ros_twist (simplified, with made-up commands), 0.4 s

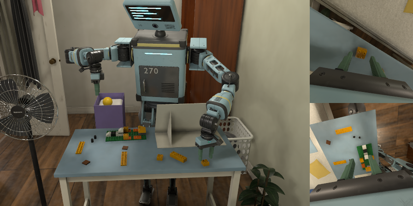R 349 -330 313, 0 0 -100, -97 -25 0, 41. L 535 315 47, 0 0 -100, 50 -86 0, 52. Base. Camera 1725 229 828, -92 -14 -38, -15 99 0

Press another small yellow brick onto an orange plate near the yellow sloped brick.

right_twist: {linear: {x: 0.000, y: 0.000, z: 0.000}, angular: {x: 0.00, y: 0.00, z: 0.00}}
right_gripper: {position: 0.041}
left_twist: {linear: {x: 0.001, y: 0.004, z: -0.048}, angular: {x: 0.00, y: 0.00, z: -0.08}}
left_gripper: {position: 0.052}
cmd_vel: {linear: {x: 0.000, y: 0.000}, angular: {z: 0.000}}
